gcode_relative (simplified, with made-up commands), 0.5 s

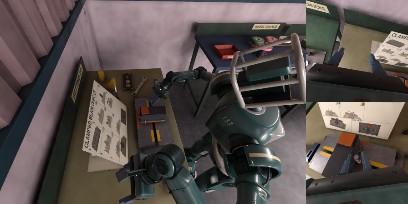R 456 -205 137, 52 50 -70, 69 -72 0, 26. L 490 342 363, 56 14 -81, 24 -97 0, 74. Base. Camera 413 457 896, 3 -66 -75, -99 -11 5

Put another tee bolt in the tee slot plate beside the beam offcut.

T1 G91 G1 X-5.5 Y-7.3 Z22.9 A0.0 B0.0 C0.0 S26.4
